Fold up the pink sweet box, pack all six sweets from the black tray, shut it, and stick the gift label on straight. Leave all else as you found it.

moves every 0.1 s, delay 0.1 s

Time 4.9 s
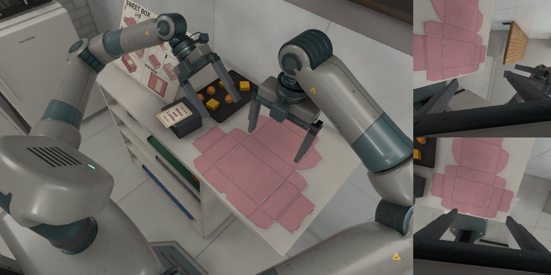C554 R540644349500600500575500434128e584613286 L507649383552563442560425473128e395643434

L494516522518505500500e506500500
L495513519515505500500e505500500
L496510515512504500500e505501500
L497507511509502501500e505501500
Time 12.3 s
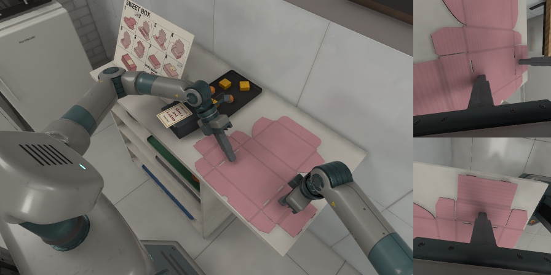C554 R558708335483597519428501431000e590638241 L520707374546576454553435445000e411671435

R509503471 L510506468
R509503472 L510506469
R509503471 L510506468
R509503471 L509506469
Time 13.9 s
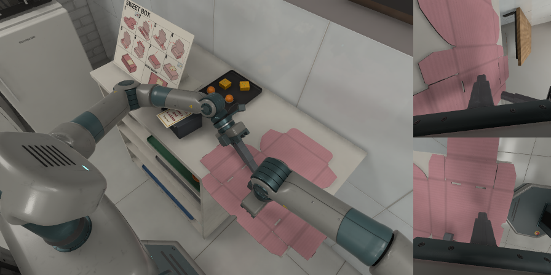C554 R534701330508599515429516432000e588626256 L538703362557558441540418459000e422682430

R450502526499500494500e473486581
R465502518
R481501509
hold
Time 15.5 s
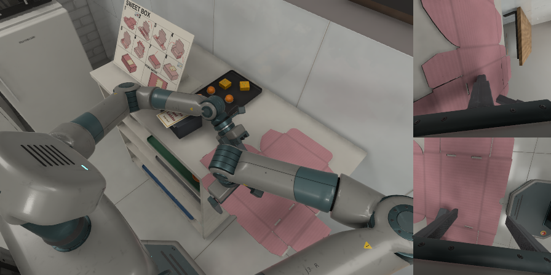C554 R519702339515598514429521433128e579621286 L539707362557557441539418458000e421684429

R504519505
R506520507
R506515507
R506507507
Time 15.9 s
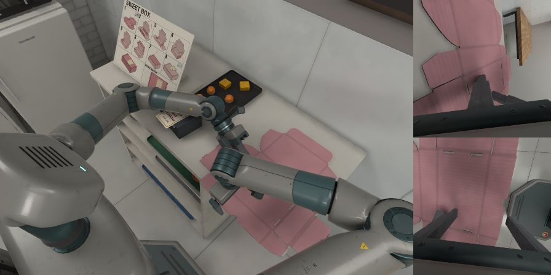C554 R520708340515598514429521433128e580626287 L539707362557557441539418458000e421684429

R499498500 L499500501500500500500
hold
R496496497 L499500500
hold
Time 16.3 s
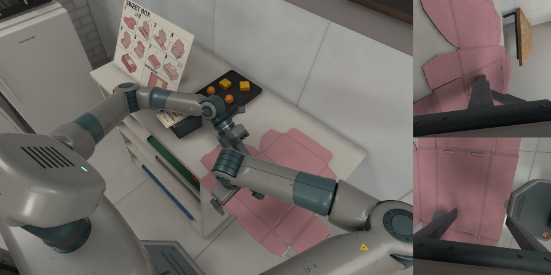C554 R521709340515598514429521433128e580627286 L539707363558557441538418458000e421684429

hold
L499499500500500500500
Le500495502
Le500490504
Le500487505
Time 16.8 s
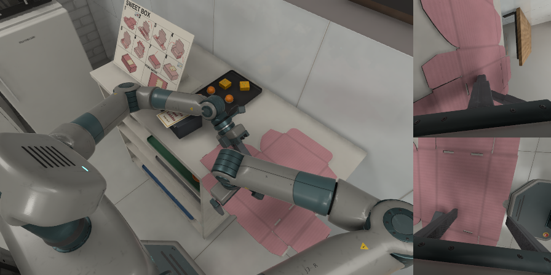C554 R520708340515598514429521433128e580627286 L539707363557557441539418458000e421683429

hold
hold
hold
hold
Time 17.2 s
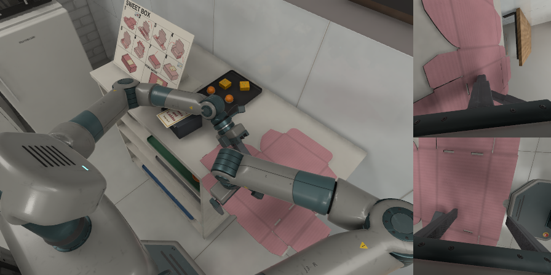C554 R520708340515598514429521433128e580626286 L539706363558557441539418458000e421680430

hold
Le502489503
Le501478507
L499499499e501469509
Le503467508
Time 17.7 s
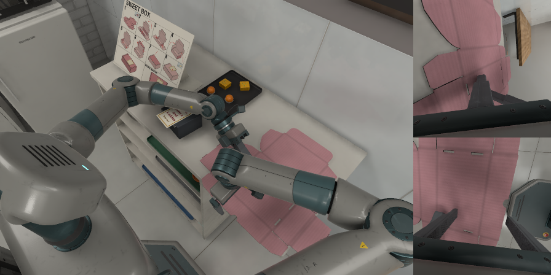C554 R520708341515598514429521433128e580626286 L539706363558557441538418458000e421677431

Le503467507
Le504467506
Le503471505
hold
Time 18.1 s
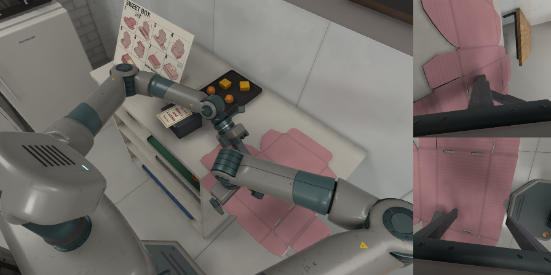C554 R520708341515598514429521433128e580626287 L539706363558557441538418458000e422665434

hold
hold
hold
R500500500 L499502497500500501500
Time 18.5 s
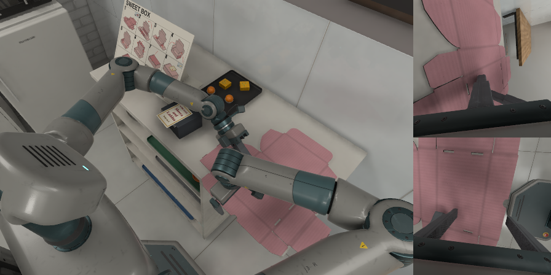C554 R520708341515598514429521433128e580626286 L539706363558557441538418458000e422660435

R500501501 L499504496499501502500
R501502502 L499506496
R502502502 L499506497
R504502504
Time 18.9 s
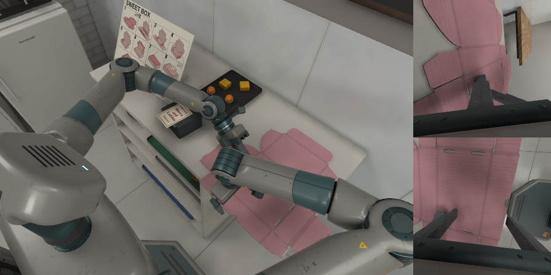C554 R520709341515598514429521433128e580627287 L539707362557557440539418459000e423661435

R506500504
R505496504
R504492503
R504487504
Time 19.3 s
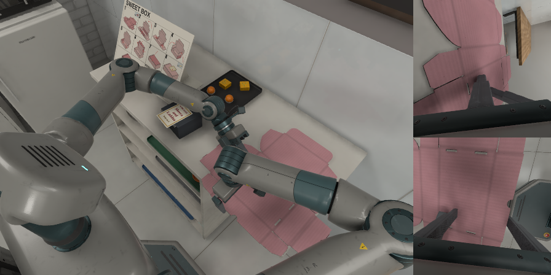C554 R522709342515598514429520432128e580627286 L539707362557557440539418459000e422661435

R505484505
R507482506500500500500
R509481508499500501500
R512481511499501502500 L498506496
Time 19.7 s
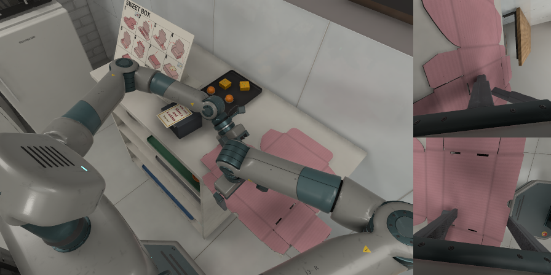C554 R523704343514598513429519432128e580625285 L539707363557556441538417459000e422661435

R514483514498501502500
R516486516498501502500
R517489517498501503500
R517490516497501504500
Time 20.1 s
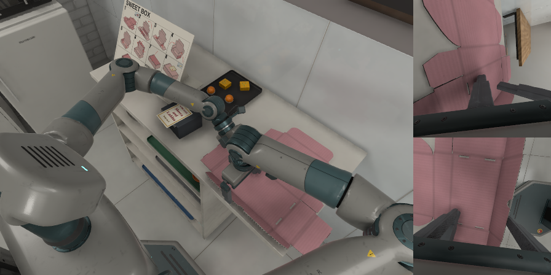C554 R526699347510599508429512431128e581623283 L540707363558557441539418459000e422661435

R518493517496501506500
R519496517500500507500e505507491
R519499518505500508500
R519504517510500509500
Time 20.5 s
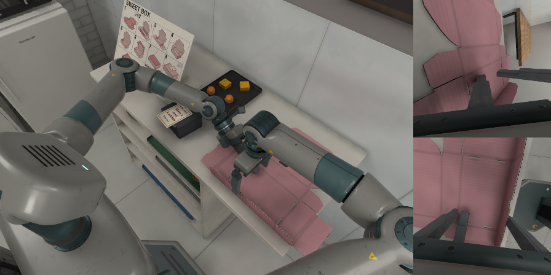C554 R532697353502600505428504431128e581624282 L539707363558556441539417459000e423661435

R518508516512500509500
R516512514512499510500
R513514511511499509500
R510515508508499506500
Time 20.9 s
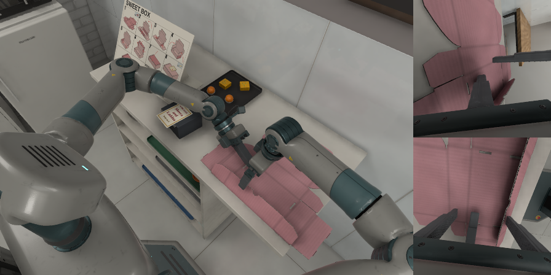C554 R538700358489598516428504431128e585631273 L539707363558557441539418459000e422661435

R508514506
R507516505
R507517505
R506516504
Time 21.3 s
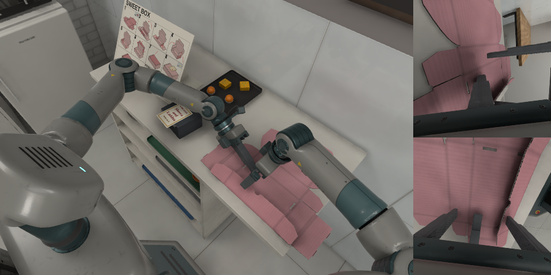C554 R539702359483597519428501431128e587636269 L539707362558557441539418459000e423661435

hold
R505513503
hold
hold
